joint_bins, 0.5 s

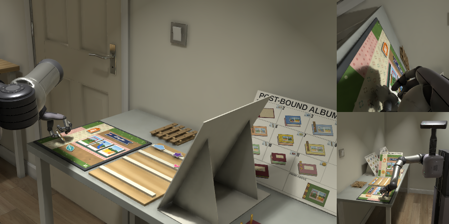R joints 96 -16 46 64 80 91 -63, 521 39 832, -4 -37 -93, 75 -62 22, 12, tips 14 22 91, 14 56 92, 5 36 62, -9 33 56. Torso joints 759. Base. Camera -723 -888 1509, 87 35 -35, 38 -92 3

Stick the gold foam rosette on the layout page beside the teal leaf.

123 120 123 128 113 142 147 34 128 129 128 128 128 128 128 128 128 128 128 128 129 128 128 128
